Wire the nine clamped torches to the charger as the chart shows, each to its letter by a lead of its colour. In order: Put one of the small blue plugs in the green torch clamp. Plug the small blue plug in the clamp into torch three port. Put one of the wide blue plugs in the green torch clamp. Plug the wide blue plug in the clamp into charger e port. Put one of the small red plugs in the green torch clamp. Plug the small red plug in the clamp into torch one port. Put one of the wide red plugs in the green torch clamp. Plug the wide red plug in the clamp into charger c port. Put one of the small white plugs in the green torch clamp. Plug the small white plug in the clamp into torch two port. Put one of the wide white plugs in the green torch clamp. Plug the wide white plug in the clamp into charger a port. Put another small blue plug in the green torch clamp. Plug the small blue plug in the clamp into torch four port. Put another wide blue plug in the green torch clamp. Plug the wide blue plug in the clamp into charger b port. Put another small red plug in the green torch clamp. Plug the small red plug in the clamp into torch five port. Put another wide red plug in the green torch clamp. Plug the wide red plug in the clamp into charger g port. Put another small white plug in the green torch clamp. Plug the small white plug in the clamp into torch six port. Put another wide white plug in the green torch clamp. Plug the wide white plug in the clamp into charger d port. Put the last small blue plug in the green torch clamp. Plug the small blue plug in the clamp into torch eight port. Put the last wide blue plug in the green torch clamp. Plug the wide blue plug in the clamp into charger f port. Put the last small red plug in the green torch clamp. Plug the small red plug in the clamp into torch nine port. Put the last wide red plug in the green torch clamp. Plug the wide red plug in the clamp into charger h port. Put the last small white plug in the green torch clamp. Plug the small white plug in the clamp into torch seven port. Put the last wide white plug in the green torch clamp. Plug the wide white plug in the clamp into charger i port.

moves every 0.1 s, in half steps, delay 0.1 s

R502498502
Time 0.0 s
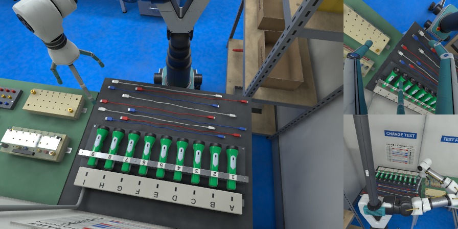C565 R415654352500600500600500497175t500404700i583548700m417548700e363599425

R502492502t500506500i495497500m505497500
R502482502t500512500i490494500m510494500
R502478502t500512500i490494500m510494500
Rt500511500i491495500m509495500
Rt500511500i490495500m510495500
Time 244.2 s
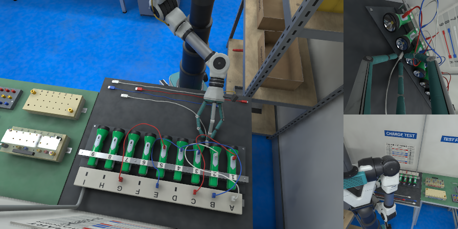C565 R533690311487553416410458487023t500482699i516509699m484509700e488638441

R494518498500486500500t500501500i499499500m501499500
Rt500503499i496498499m504498498
R502508500t500498502i504502502m495503502
Rt500498501
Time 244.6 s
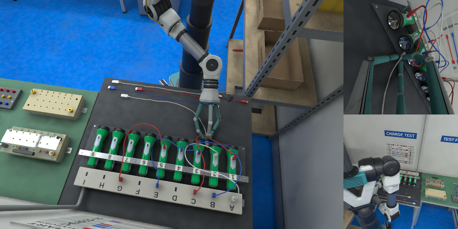C565 R533693310495553416412458479012t500487698i511506698m490506698e482638440

Rt500498502i501500502m499500502
Rt500503501i497498500m502498501
Ri495497500m503498501
Rt500504500i495497500m504497500
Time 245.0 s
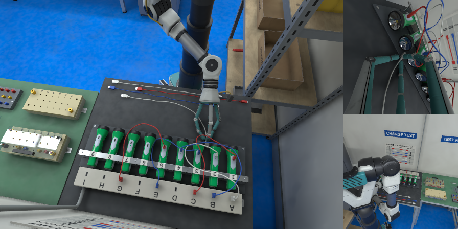C565 R533693311495553415412458478011t500489699i511506700m490507700e481638440

Rt500505500i499500500m504497500
Rt500505500i500500499m505496499
R500500502t500501500i497499499m501498499
R500494506t500504498i490495497m507495497
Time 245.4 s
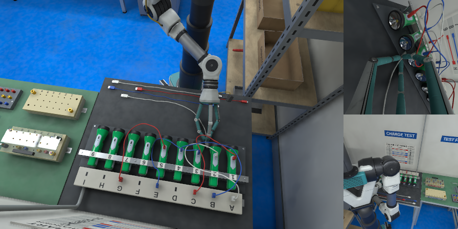C565 R533693311495553416412458478005t500494700i511506700m494505700e481638440

R503488512t500508496i485492495m512492495
R503480520t500507497i488493496m511493496
R506476524
R506472526t500508497i489494496m511493495
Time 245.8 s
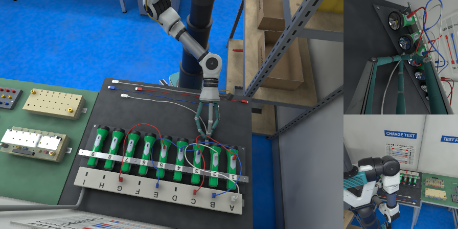C565 R533691312495553416412458478001t500494699i507504699m495504700e481638441

R506470524t500507498m510494496e493494519
R503476520i491495497
hold
hold
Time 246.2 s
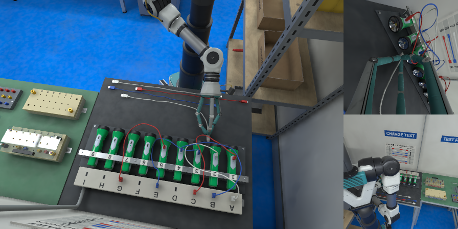C565 R533687316495554416412458478001t500494699i507503699m494504700e481637445

hold
hold
R498472530505492508500
R490446557513484513500
R473422568519474519500e445480548
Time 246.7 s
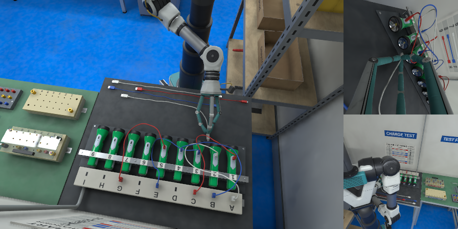C565 R533686317496554416413457476001t500494699i507503699m494504700e480636446

R454416562524470522500e426482530
R435416539526466524500e408486501
R423422522528464526500t500508497i489494496m512493495e400490473
R410430503528462526500t500509496i488493495m513492494e392492444
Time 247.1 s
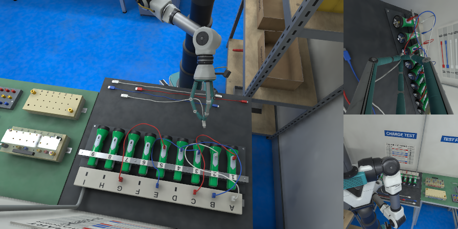C565 R526674327502564423423451458001t500494699i507503699m494504700e470634452

R403438491530462528500t500510496i486493494m514491493e386492422
R396446476530462528500e382486403
R393452468530462528500e381478389
R391456462530462528500e379466383
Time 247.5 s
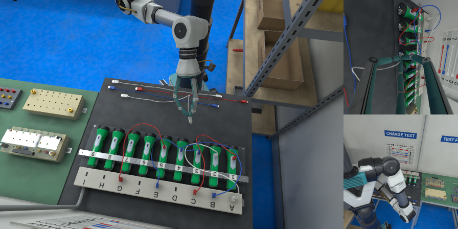C565 R511666326506576435441450436000t500494699i507503699m494504700e453632442

R391458460530462528500e381456383
R395462458530462528500e387444384
R400466455528462528500
R414476454526460528500t500509497i489494496m512493495
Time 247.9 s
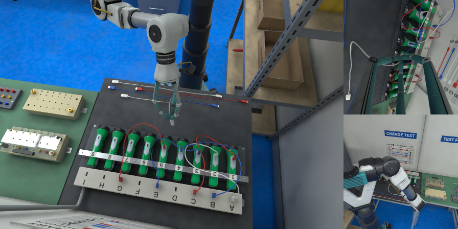C565 R494661320507586449464455419000t500494699i507503699m494504700e434626425

R426486451522460528500t500507498i491495497m510494496
R440498450520458529500
R448506448518458529500
R454512447516458529500
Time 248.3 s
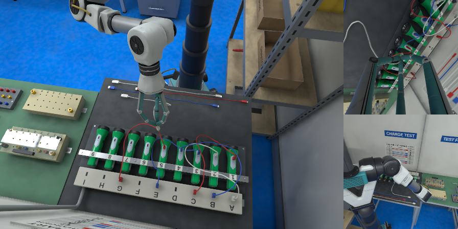C565 R481660313503592461489461408001t500494699i507503700m494504700e422617409

R460516449516458529500
R466520450520460527500
R474522454524462526500
R483524457528468526500
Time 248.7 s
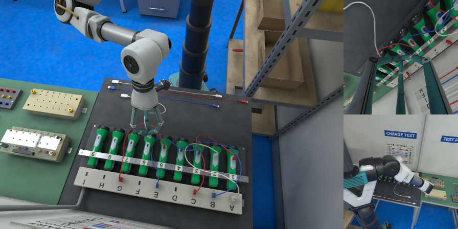C565 R475663306496595470516471406001t500494699i507503700m494504700e417608395

R493528462532474528500
R502530468536478527500
R508530473538482527500
R507520481530488520500
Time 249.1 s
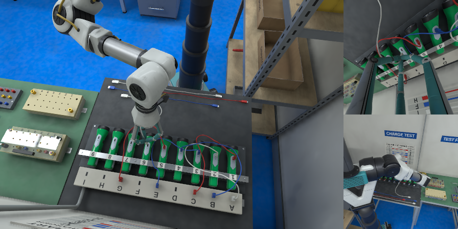C565 R472668301486598486533492406001t500494699i507503700m494504700e421606380

R505510492
hold
hold
hold
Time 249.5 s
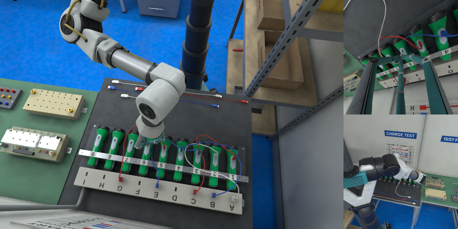C565 R473670299479598496536504407001t500494699i507503700m494504700e428607372

hold
R504504504502502500500
R506510506504504500500
R506512506
R504506504
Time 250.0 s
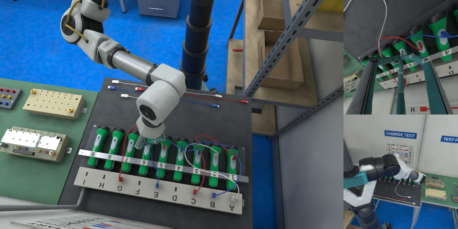C565 R473671300480598497535505407001t500494699i507503700m494504700e429607371

hold
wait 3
R500500502
R498502502
R498504502
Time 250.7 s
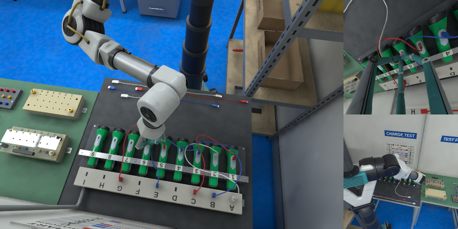C565 R473672300480598498535505406001t500494699i507503700m494504700e429608371

R500508502
R500510504500500498500
R500512506500500494500t500508497i490495496m511493495
R498514506501500490500t500509496i488494495m513492494
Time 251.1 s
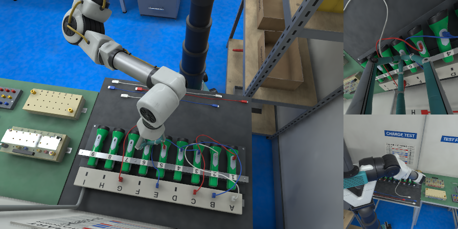C565 R473673300480598498535505406001t500494699i507503699m494504700e429608371

R497516508501500488500t500510497i487493495m514492494
R497520508t500510496i487493494
R499524508502500494500m514491494
hold
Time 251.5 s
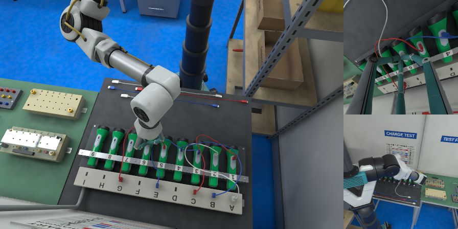C565 R473674300485599498535503406000t500494699i506503699m494504700e427607373

hold
hold
R500504504
R502498502t500509497i489494496m514492494
Rt500505499i493496498m509495496
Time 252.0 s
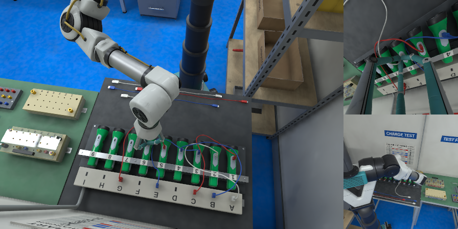C565 R473675300486599498535503406000t500494698i506503698m494504700e427607374

R502498502t500497500i501501500m500500498
R500498502t500492501i506504501m494503500
Rt500492501i506504501m494504500
Ri505504501m494504501
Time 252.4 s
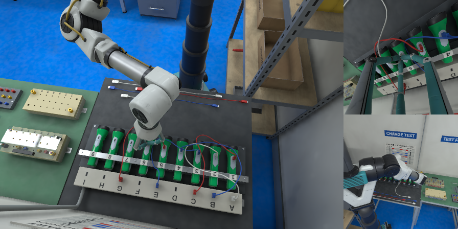C565 R473675300486599498535503406006t500490699i508504699m492504699e427607374

Ri502501500m498501500
hold
R502492504t500498500i501501500m499501500
R506468506496500498500i501501500m499501500
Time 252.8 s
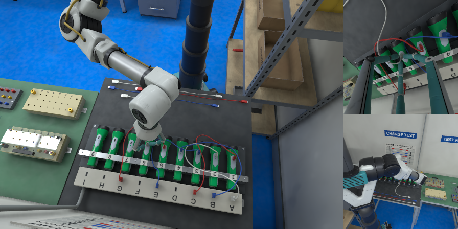C565 R473675300486599499535504406017t500485700i513507699m487507699e427607374

R509442507492500497500t500498500i502501500m498501500
R507418518483498493500
R502410530477494492500t500498500i502501500m498501500
R492424553473486494500i502501500m498501500
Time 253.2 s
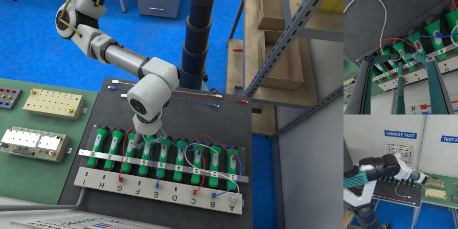C565 R474665301489599491536496407022t500483700i515509699m485509699e422604376

R480444576472478498500
R469474599474470504500
R462494613479464510500e415448623
R459510617487462515500e431454618
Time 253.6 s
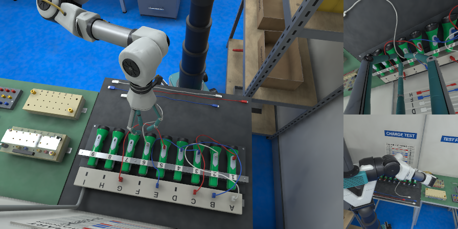C565 R470659311491597477546484412025t500481700i516509699m484509699e412599386

R458518613496462520500
R461524601506464526500
R467526591516468529500
R470528580522470532500
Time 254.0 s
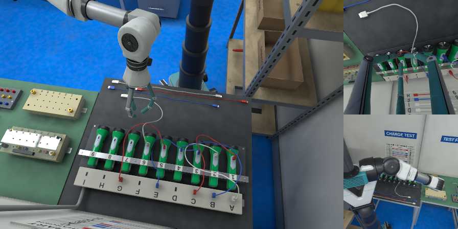C565 R464662328486595473564488424025t500481700i516509699m483509699e402592402

R471530574527472536500
R473530572529472536500
R475530570529472536500
R475530572531472536500
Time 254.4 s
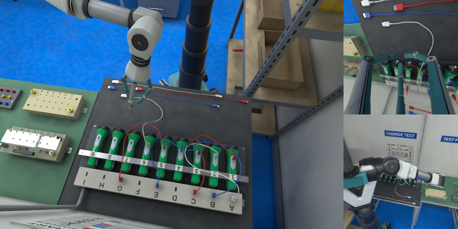C565 R458667340472594482575510435025t500481700i516509699m483509699e401587399

R475530572529472538500
R475532572531472538500
R477532570529472536500
R477534566531474536500
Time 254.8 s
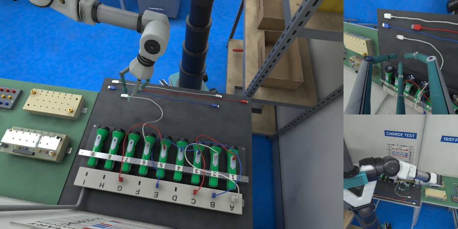C565 R453672351456589491580535451025t500481700i517509699m483509699e403590395

R480538560533474534500e527532480
R483546547535478534500e530514442
R487554535538480531500e535498407
R487560519540484531500e544494390
